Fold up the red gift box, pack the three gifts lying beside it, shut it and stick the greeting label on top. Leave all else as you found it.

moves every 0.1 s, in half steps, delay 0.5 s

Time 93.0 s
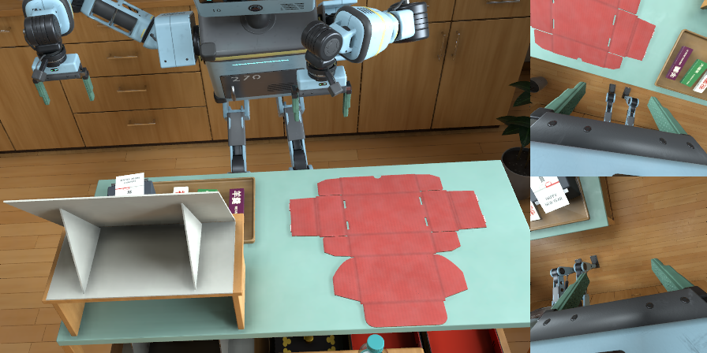C546 R354735557500600501400500492110e348694632 L522731525500600500400500492110e579697572

hold
R500494500e490508498 L498494501e501516488
R501480502e479514492 L499478503e500534471
R499464503e475508490 L500464500e495534467
R498456501e479498488 L500456500e489518472
R500460500500500500500e481494487 L500460500e491494486
R502474499e485498487 L500474500e496482497
R499490498e490508487 L501490497
Re494510492
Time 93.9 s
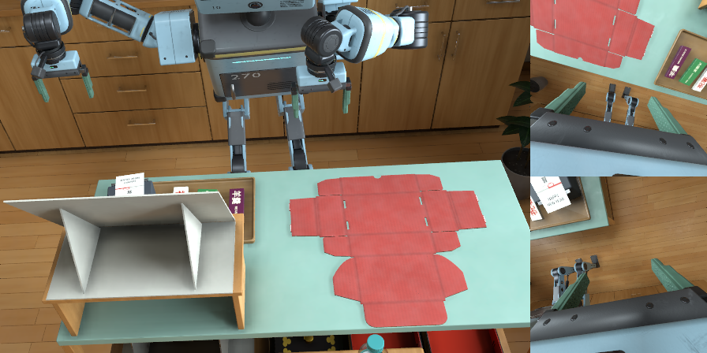C546 R354731557500600500400500492110e345696631 L522726525500600500400500492110e578702567

hold
hold
hold
L500500500 B500501500
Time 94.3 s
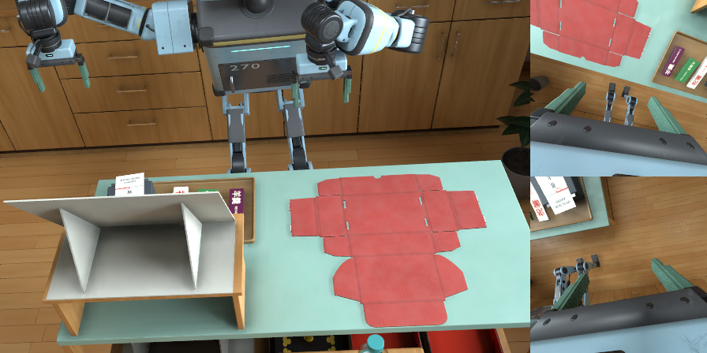C546 R354725557500600500400500492110e342695629 L522720525500600500400500491110e577700566

B500504499
B501508499
B501513499
B501518498
B501522497
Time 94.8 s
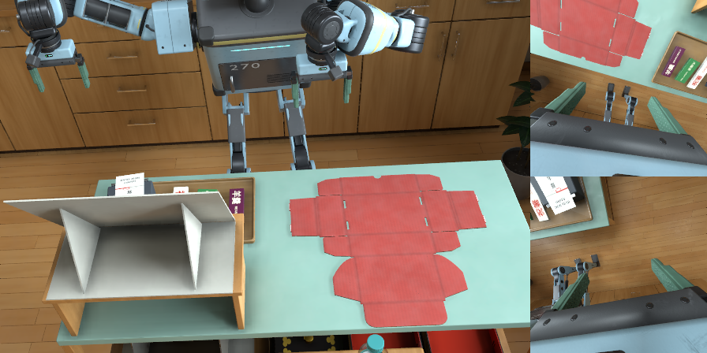C546 R354725557500600500400500492110e341696628 L522721525500600500400500491110e577700566

B502525497
B502528497
B502531496
B502534495
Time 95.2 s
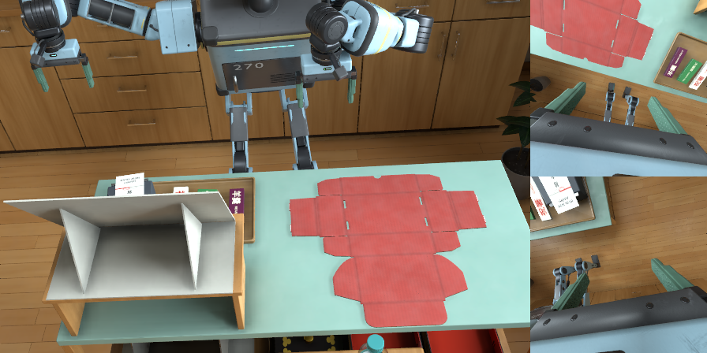C546 R359725557500600500400500492110e346696629 L527721525500600500400500492110e582700565

B502535495
B503536496
B503537496
B503538495
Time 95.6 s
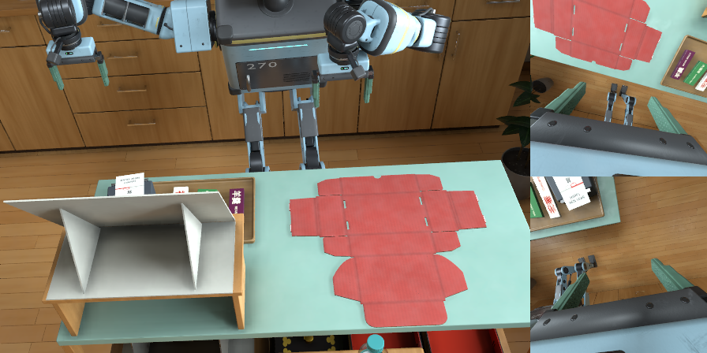C546 R368725558500600500400500493110e355696630 L536721524500600500400500493110e590700565

B502538495
B502537496
B502535496
B503533496
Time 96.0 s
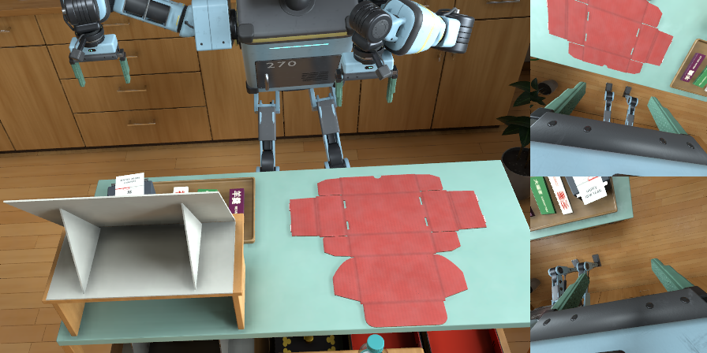C546 R385725560500600500400500495110e374696632 L552721524500600500400500494110e608700563

B502531496
B502528496
B502525497
B502521497
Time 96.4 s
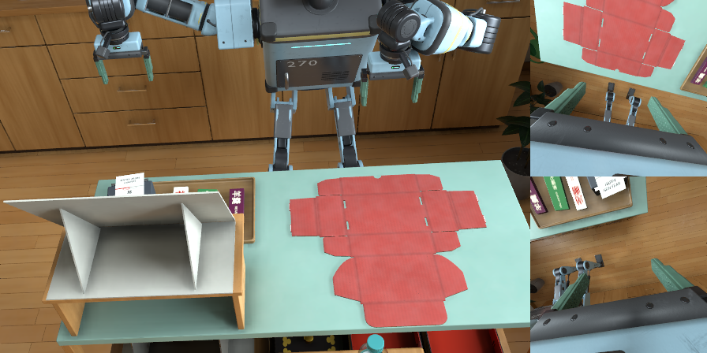C546 R400725562500600500400500496110e389696634 L566721523500600500400500496110e623700562

B501517498
B500513498
B500509499
hold
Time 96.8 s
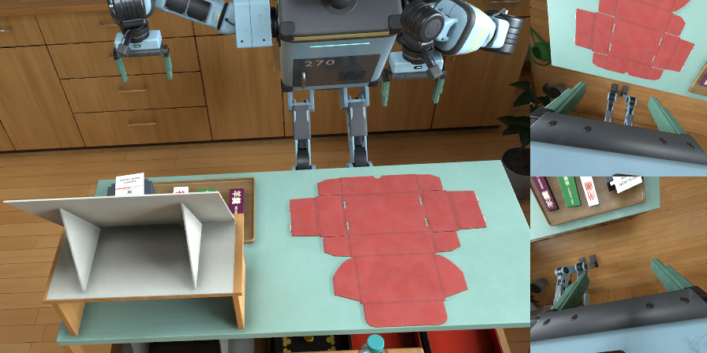C546 R411725563500600500400500497110e402696635 L577721522500600500400500497110e634700560

hold
hold
hold
hold
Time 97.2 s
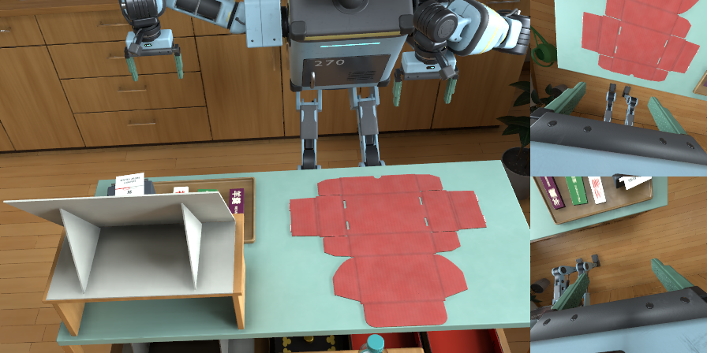C546 R417725564500600500400500498110e408696635 L583721522500600500400500497110e640700559

hold
hold
hold
R500502500
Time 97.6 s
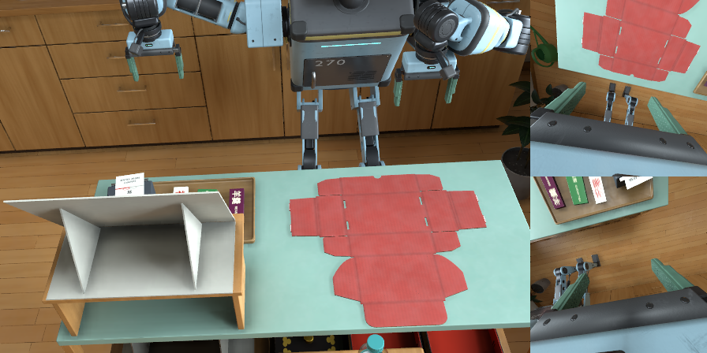C546 R416725563500600500400500498110e408696635 L582721522500600500400500497110e640700559

R499506498499502498500
R497512495498504496500
R495520489497504493500
R493530486496506491500e486536493
R495536480495508489500e482548486
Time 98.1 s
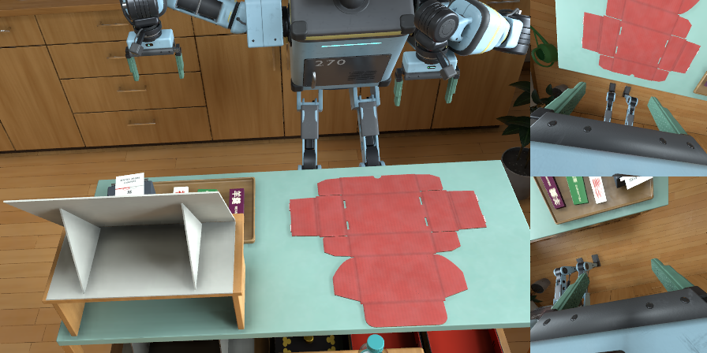C546 R417725563500600500400500498110e408696635 L582721522500600500400500497110e640700559

R498544472494510487500e482554486
R504550465493510486500e484558479
R511554457492510484500e485564472
R522558448492508482500e488568464
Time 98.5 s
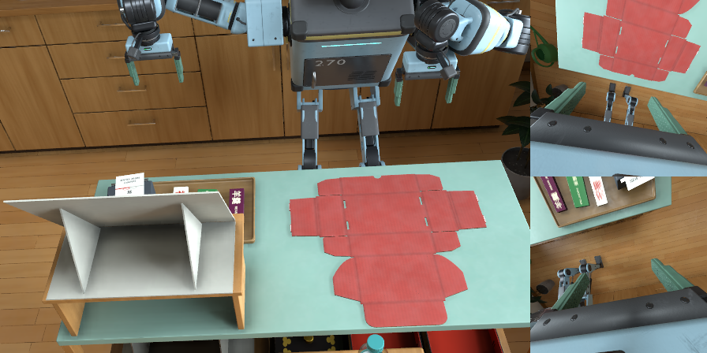C546 R416728562504600498400504500110e407699635 L583721522500600500400500497110e640700559

R534560440494506483500e492568455
R546558432494506483500
R556558427497504484500e503564435 Le501500502
R568556424499502487500e511562424
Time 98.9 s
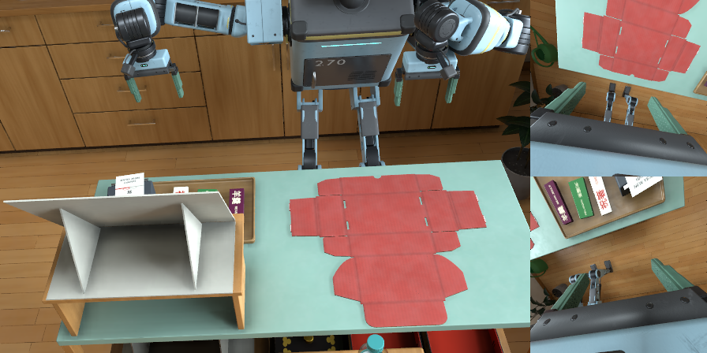C546 R417739554515599492402516508110e402714630 L583721522500600500400500497110e640700559

R583550417499502489500e518552416
R594546418501500493500e526542410
R602534421501498497500e534526407
R610526424501496502500e543518403
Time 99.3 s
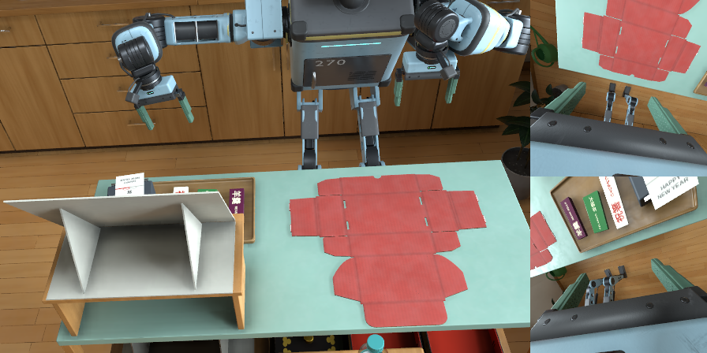C546 R424751542526596487404527511110e401725622 L583721522500600500400500497110e640700559

R615516429498494505500e548504405
R617508434495494509500e554494408
R616498441493494512500e558484416
R611492450492494515500e560468421
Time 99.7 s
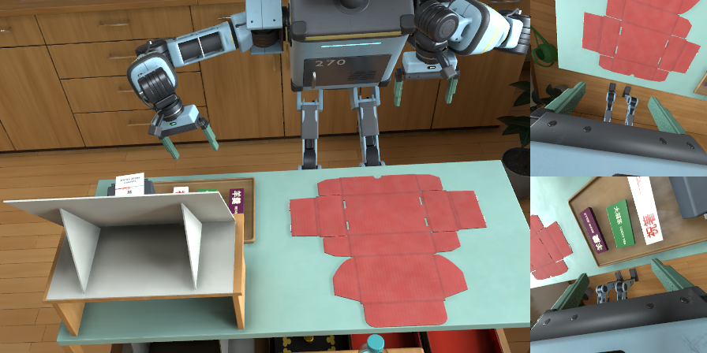C546 R446762523533594488407534511110e407737598 L582721522500600500400500497110e640700559

R603488456490494516500e560460430
R595484462488496517500e562462438
R585482469488496517500e560460448
R574480474486496518500e557458456
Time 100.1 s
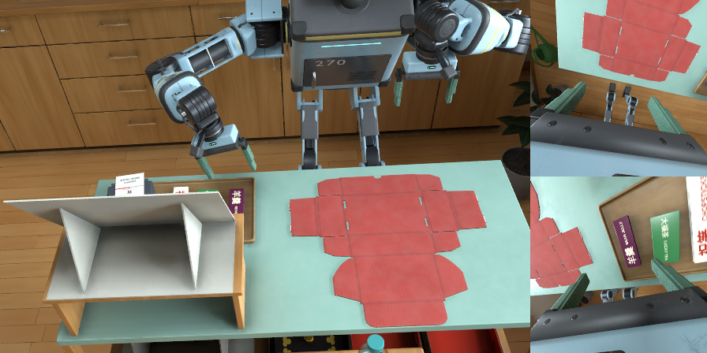C546 R471764508527595488404528506110e419737578 L582720522500600500400500497110e640700559

R565482478486496518500e552456465
R556482483487498515500e546462472
R544484486488498512500e537468480
R532488489492498511500e529474486
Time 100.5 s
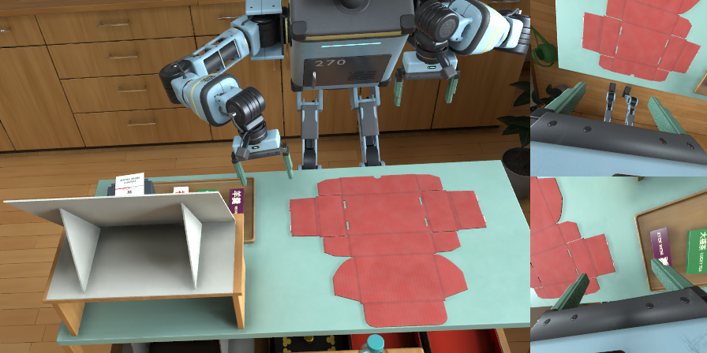C546 R491761500515597481401516501110e432728564 L583720522500600500400500497110e640700559

R523488492493500508500e523478492
R514496496495500504500e514490493
R507496497e505496497
Re504500498
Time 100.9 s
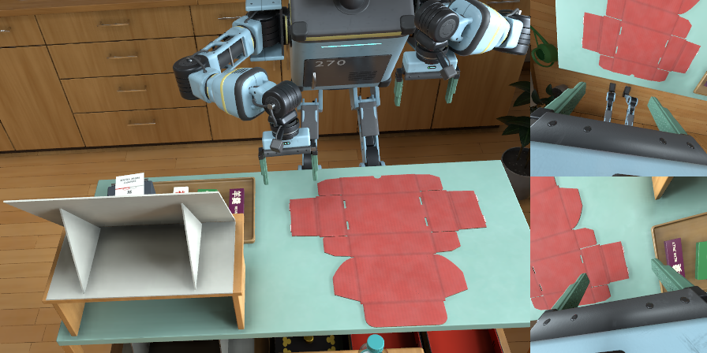C546 R503758496504596473400504498110e442720557 L583721522500600500400500497110e640700559

hold
hold
R500506496500500500460 L495500504502500504460
R509538467500500500460 L472512520514494520460e514502507
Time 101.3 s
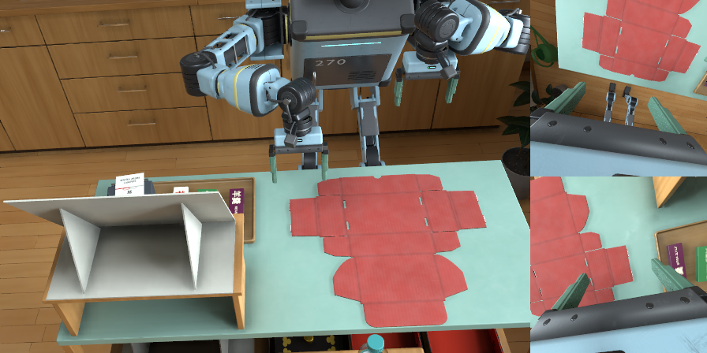C546 R507756494501595469400500498110e446717556 L583721522500600500400500497110e640699559

R521572437500500500460 L447524538528486540460e527506510
R525594426500500500460 L425518553542474557460e533528504
R521600433500500500460 L413504560555464569460e542558500
R515596451500500500460 L415480553563454568460e534578493
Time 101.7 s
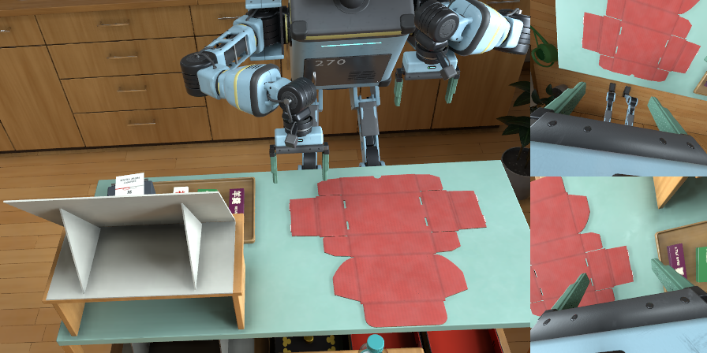C546 R507756494501595469400500498109e446717556 L582721522500600500400500497110e640700559

R512584468497500499460 L425462537567448559460e532574498
R505568482497500499470 L437450516570444551466
R501548493 L447442496573442548500
R501526497 L459442475575442542500
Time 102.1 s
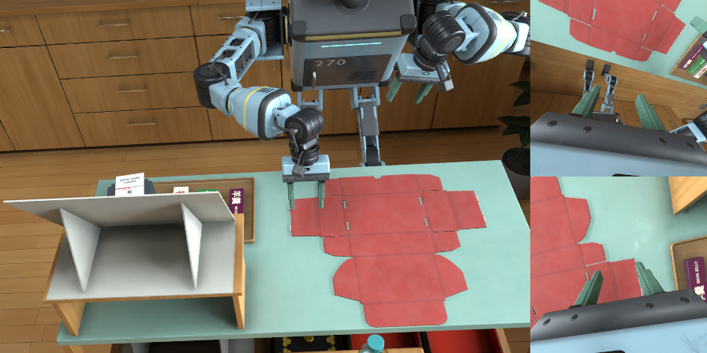C546 R511775480501595470400500498045e456726550 L567724532460588524410465475049e647706560

L473446455578440539500
L486454438580440533500e534522521
L498462426581442533500e533510522
L508472414580442533500e530510521
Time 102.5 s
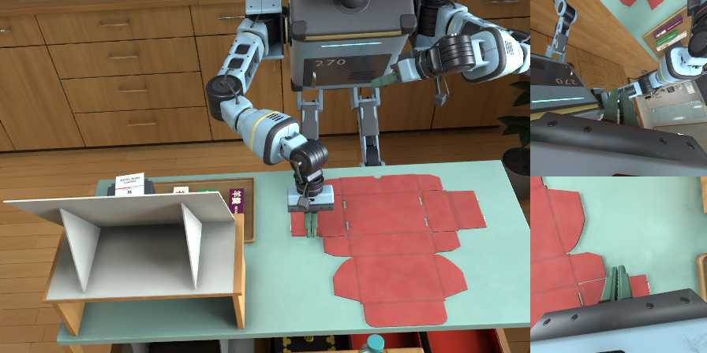C546 R513789475501595469400500498000e460732549 L554716537423554534441460430000e651717560

L519484405579442532500
L533496401579442532500
L545504397576442535500
L559512400574442540500
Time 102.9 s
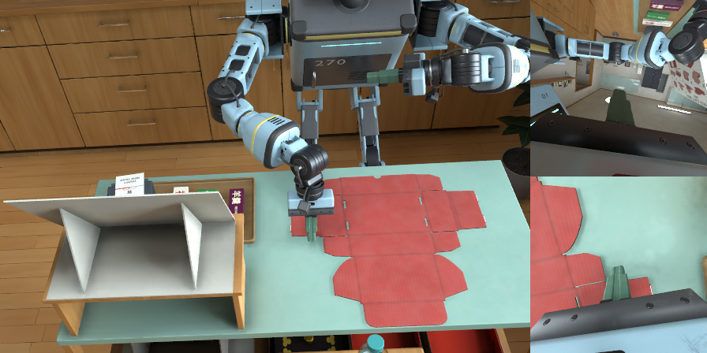C546 R513791475501595469400500498000e461734549 L549704524401511510491508401000e659724564

L569516402571442544500
L575520414569446549500
L578524426568450556500e510492511
L578530439566452562500
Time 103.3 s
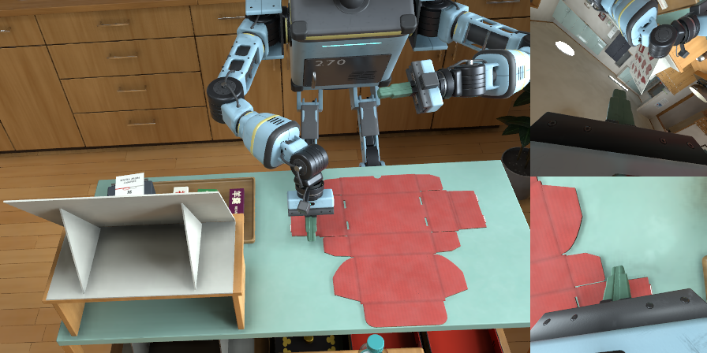C546 R513791475501595469400500498000e461734549 L556703503406493468521564426000e665723569

L577536448565452564500
L575542458563454568500
L571552467561454569500
L566564480562452566500e495512494
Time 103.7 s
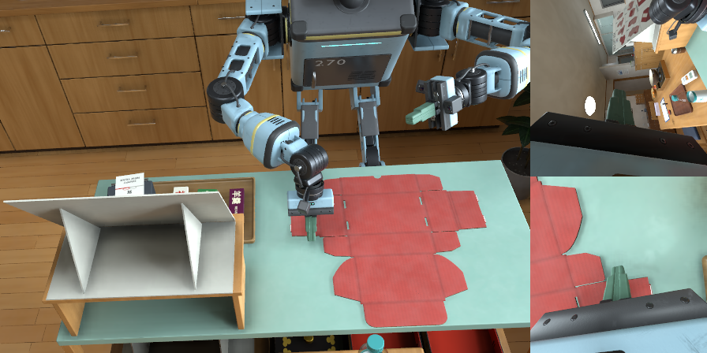C546 R513791475501595469400500498000e461734549 L571706485430490429509597477000e668718573

L558572493563452563500e496502495
L551582509564450561500
L543592526567448557500
L531598547570448551500
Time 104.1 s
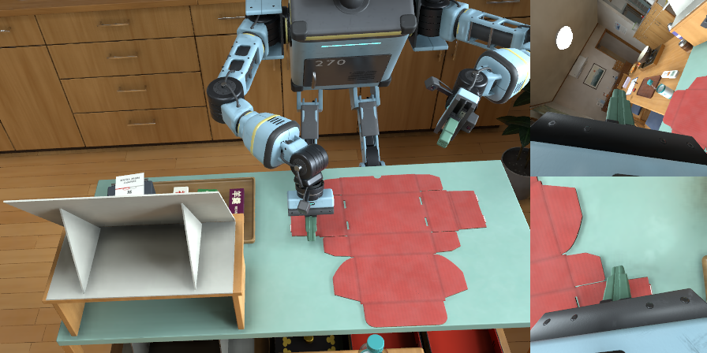C546 R513791475501595469400500498000e461734549 L588716475461502408460590519000e669723573

L517598569574448545500e484498485
L502594594579450536500e481496482
L493586616582454530500e478496482
L482562623578462521500e482496484
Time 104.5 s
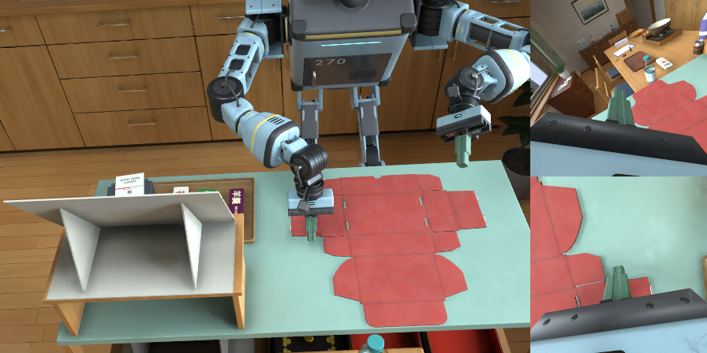C546 R513791475501595469400500498000e461734549 L599733477488537408417548530000e667725571

L484544607569472514500e482494486
L502538528541486507500e485508487
L525542444e482520484
L536550406e479522483
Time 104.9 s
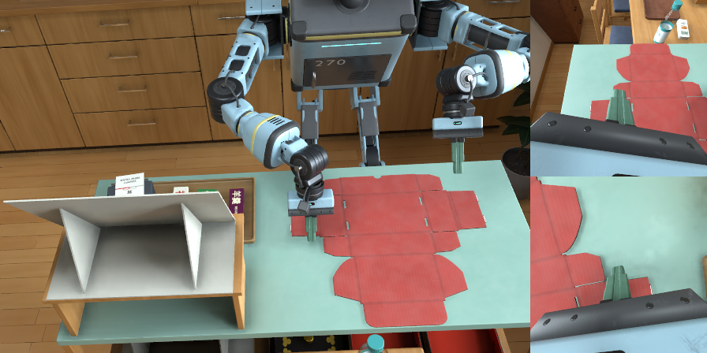C546 R513791475501595469400500498000e461734549 L601754496500580440401508510000e664725568

L537550403e476516482
L535558411497500499500
L531564415
L525570431
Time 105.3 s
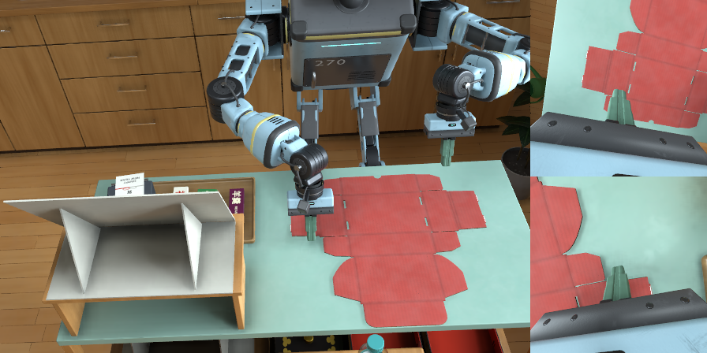C546 R513791475501595469400500498000e461734549 L600762506501595469400500498000e662725566

L518570449
L511558471
L504540485
L502520495
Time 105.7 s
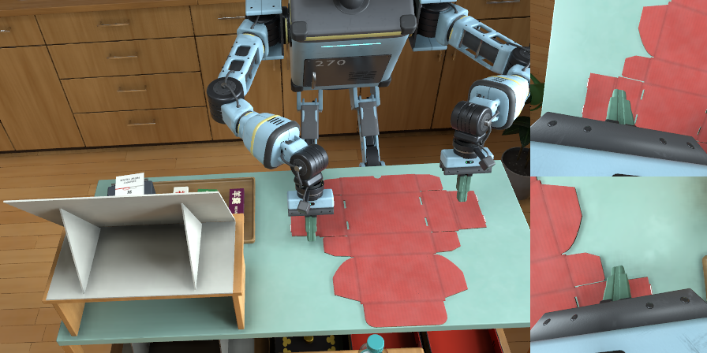C546 R513791475501595469400500498000e461734549 L609776484501595470400500497000e655732561

hold
hold
hold
R497510504 L498514501
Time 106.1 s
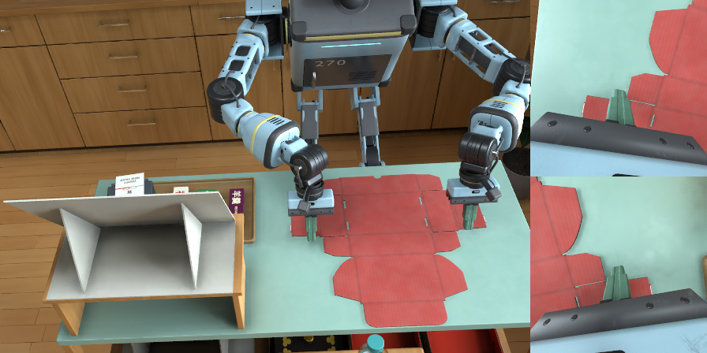C546 R513791475501595469400500498000e461734549 L612788477501595469400500498000e651738559

R494518505 L496528502501500502500
R494518505 L495526504
R496512506e496498500 L496514506
R491506513 L489508514
R479502525 L478510528e510498507
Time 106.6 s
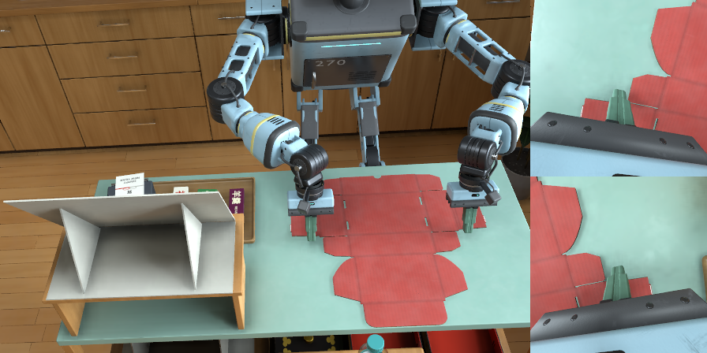C546 R513791475501595469400500498000e460735549 L612789477501595469400500498000e651739559

R464502541501500502500 L458510548
R453502555 L444510564
R453502560 L445510566
R460502556500500500500 L448510564
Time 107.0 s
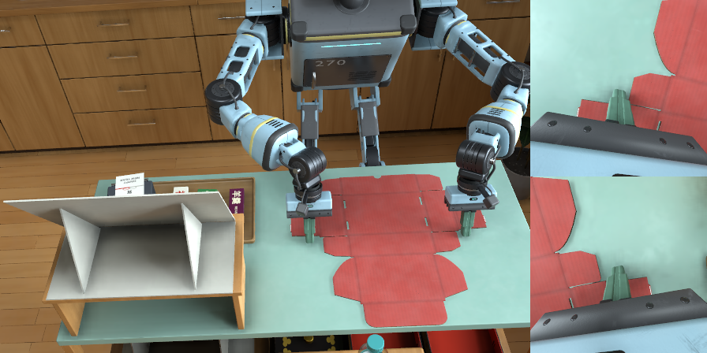C546 R512794477501595469400500498000e458735550 L611793477501595468400500497000e651740560

R468504550 L456510558
R473504546 L463512553
R480504538e468496522 L471512547
R486504531e480492514 L478512539
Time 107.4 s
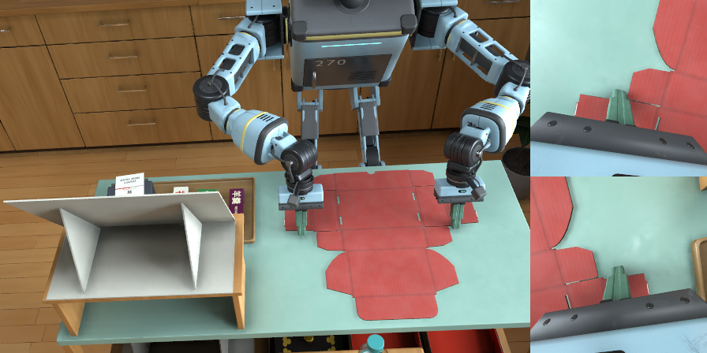C546 R504794486501595469400500498000e445735555 L603793487501595467400500497000e654740562

R493504519 L486512526
hold
L495512509504500500500
hold
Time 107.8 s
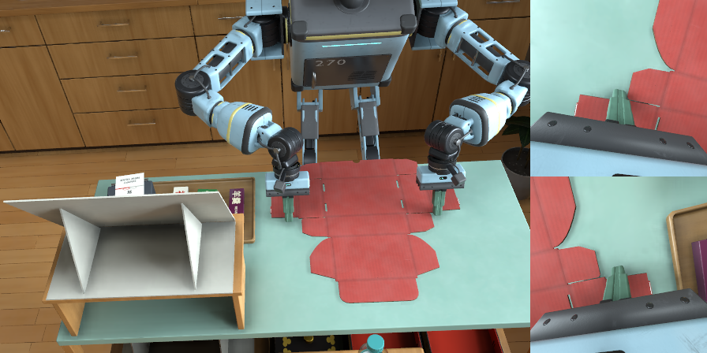C546 R498794497501595468400500497000e436735561 L596793497501594467400500497000e655741563

hold
R500490500 L496498506
R504476503 L497484504506498504540
R520462533 L503468496516480521500e504486500
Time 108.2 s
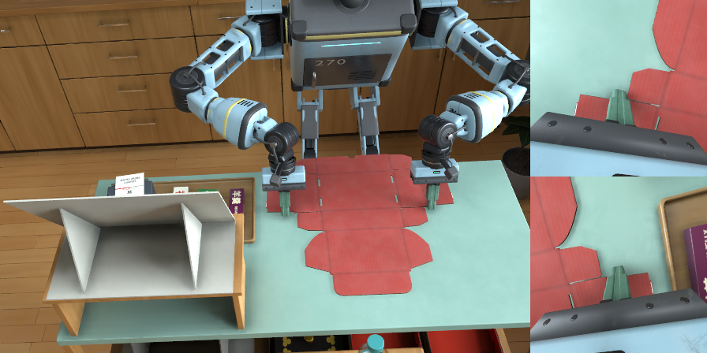C546 R497794500501595468400500498000e434734562 L594793500501595467400500497000e655741563

R539462570 L510462493532460540500
R551470586 L512460492544444552500
R557482588e507488492 L510462489553438557500
R560494591e517492485 L507464486559436556500
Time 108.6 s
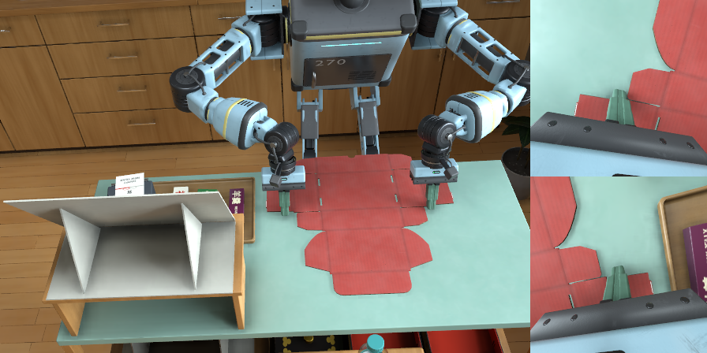C546 R496793500501595469400500498000e434733562 L593793501501595469400500497000e655741563

R562500590500500500500e530498479 L505464482563436554500
R564504589e541504474 L501462479566436551500
R563512588e550508470 L501468478569436549500
R559518578e550512470 L497472475576438548500
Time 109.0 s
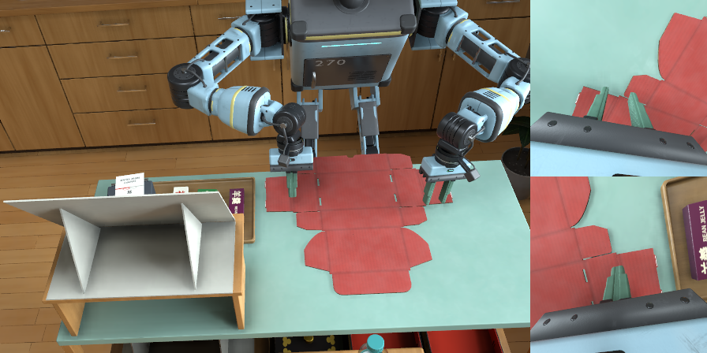C546 R505786515501595469400500497000e435730562 L595784499477597490411475462040e656741563

R548522566 L497472470579440547500
R534526544 L492474468583442545500
R519526526 L491478467587444545500
R510526513 L488482466589448544500
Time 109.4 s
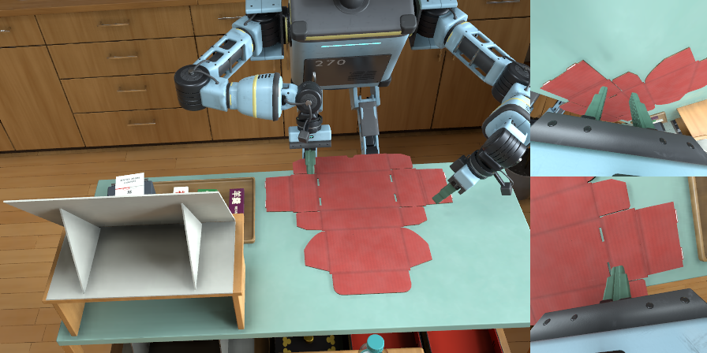C546 R518786535501595468400500498000e443731557 L596776495440579514452478415040e651743560

R503526505 L488486466588454543500
R500520500 L487488468582460539500
R499518498 L488492470573466534500
R501514497 L493494477556474525500
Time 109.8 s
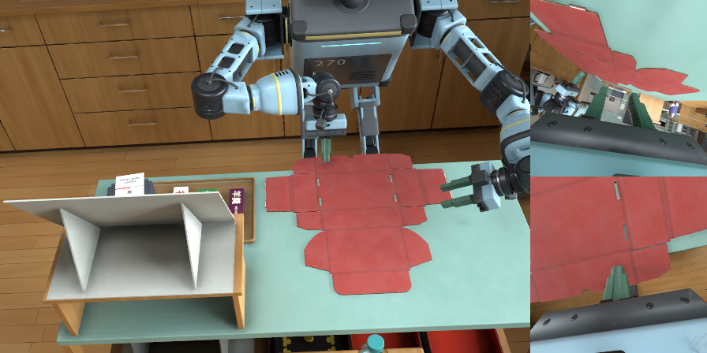C546 R527790546500595469400499498000e451734553 L595771490413546517491519402040e644746557

R501510497 L495496485540482519500
L498498492520492510500
hold
hold
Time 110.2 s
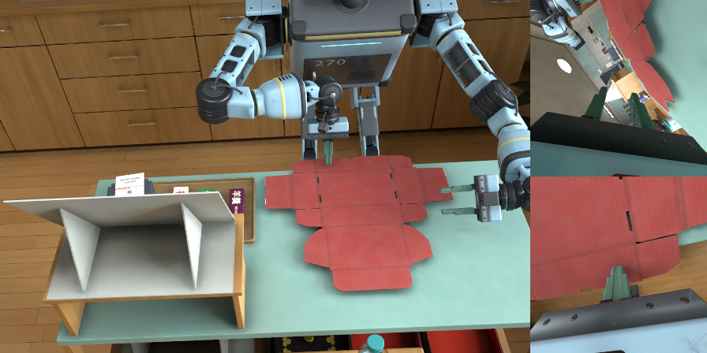C546 R528795548500595469400500498000e452738552 L592768482400506499506580440040e641757559

hold
hold
R501512497
hold
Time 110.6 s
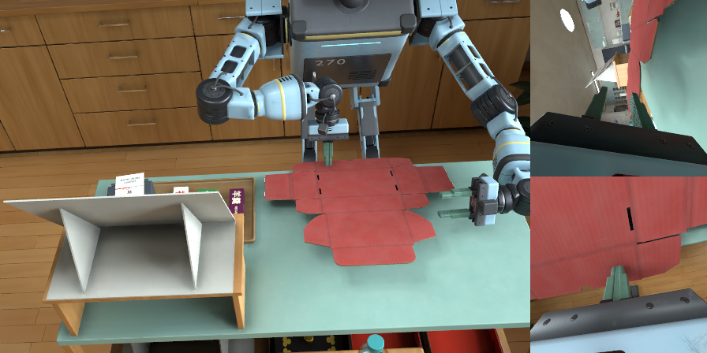C546 R528796548500595468400500498000e452738552 L592767479401496488501592462040e643761562

L499502498
R500512496502500499500
hold
hold
hold
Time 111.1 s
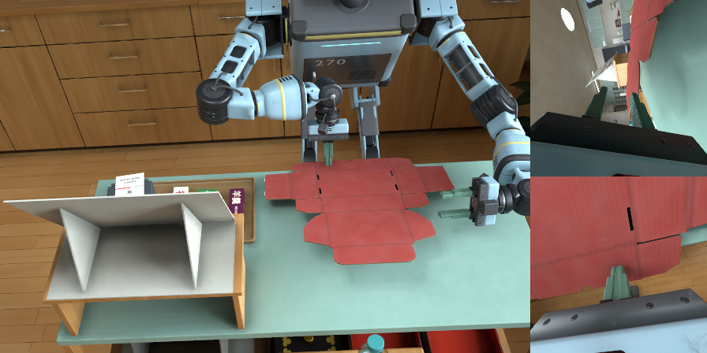C546 R528796548500595468400500498000e452738552 L592767479401496488501592461040e643761562

hold
hold
L484478512496498500500
L462458522491498500500
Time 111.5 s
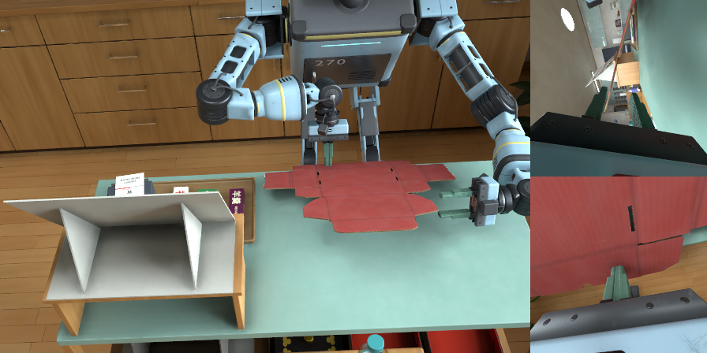C546 R528796548501595468400500498000e452738553 L591767479401496488501592461040e643761562

L441466515
L422486499
L413498490498500501500
L419498487498500501460
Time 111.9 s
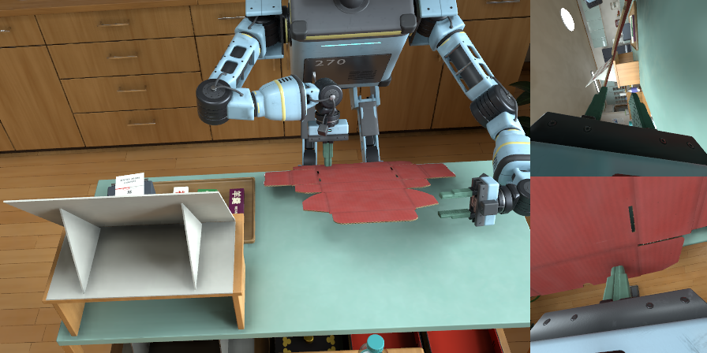C546 R528796548501595468400500498000e452738553 L591766479401496488501592461040e643761562

L450498492
L483500497
hold
hold
